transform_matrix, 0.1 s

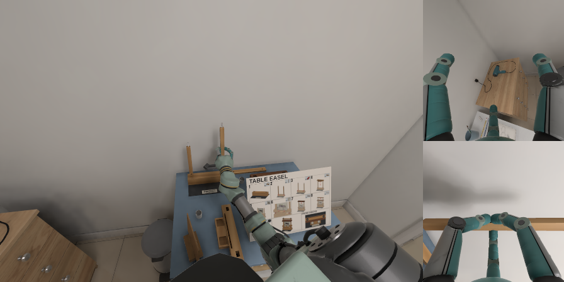R 629 -437 253, 90 -44 0, -21 -42 88, 14, tips 0 -14 143, 7 -2 142, -21 11 146. L 215 593 664, 95 9 -30, 8 -100 -4, 142, tips 0 82 147, 71 -41 147, -71 -41 147. Base. Head -32 36. Camera 98 -45 799, 68 -42 -60, -53 -85 0
right matrix: 0.392 -0.206 0.897 0.629 0.792 -0.420 -0.443 -0.437 0.468 0.884 -0.001 0.253; gripper: 0.014; thumb: 0.000 -0.014 0.143; index: 0.007 -0.002 0.142; middle: -0.021 0.011 0.146
left matrix: 0.304 0.078 0.949 0.215 -0.011 -0.996 0.085 0.593 0.952 -0.036 -0.302 0.664; gripper: 0.142; thumb: 0.000 0.082 0.147; index: 0.071 -0.041 0.147; middle: -0.071 -0.041 0.147
base: 0.000 0.000 0.000
head: -0.555 0.636

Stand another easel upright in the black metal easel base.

right matrix: 0.415 -0.241 0.877 0.618 0.739 -0.473 -0.480 -0.449 0.530 0.848 -0.018 0.217; gripper: 0.000; thumb: -0.001 -0.010 0.141; index: -0.006 0.005 0.137; middle: 0.000 -0.002 0.133
left matrix: 0.305 0.078 0.949 0.215 -0.011 -0.996 0.085 0.593 0.952 -0.037 -0.303 0.664
head: -0.553 0.636
